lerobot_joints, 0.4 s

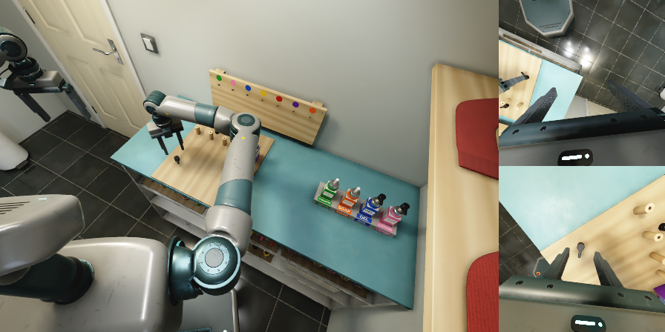R joints 87 18 -87 88 -93 93 52, 636 -38 92, -1 0 -100, 31 -95 0, 61. L joints 118 42 -103 87 -70 97 -136, 640 291 306, 0 0 -100, 0 100 0, 128. Torso joints 705. Base. Camera -26 -279 894, 56 -9 -82, -11 -99 4
{"right_j1.pos": 87.2, "right_j2.pos": 18.3, "right_j3.pos": -86.8, "right_j4.pos": 88.4, "right_j5.pos": -92.5, "right_j6.pos": 92.5, "right_j7.pos": 51.8, "right_grip.pos": 48, "left_j1.pos": 117.9, "left_j2.pos": 41.6, "left_j3.pos": -102.5, "left_j4.pos": 87.0, "left_j5.pos": -69.9, "left_j6.pos": 97.3, "left_j7.pos": -135.5, "left_grip.pos": 100, "t1.pos": 705.1, "forward.pos": 0.0, "left.pos": 0.0, "turn_left.pos": 0.0}

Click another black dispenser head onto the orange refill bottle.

{"right_j1.pos": 84.4, "right_j2.pos": 17.8, "right_j3.pos": -88.1, "right_j4.pos": 87.5, "right_j5.pos": -95.4, "right_j6.pos": 89.7, "right_j7.pos": 51.7, "right_grip.pos": 48, "left_j1.pos": 117.9, "left_j2.pos": 41.7, "left_j3.pos": -102.5, "left_j4.pos": 87.0, "left_j5.pos": -69.9, "left_j6.pos": 97.3, "left_j7.pos": -135.5, "left_grip.pos": 100, "t1.pos": 705.2, "forward.pos": 0.0, "left.pos": -0.1, "turn_left.pos": 0.0}
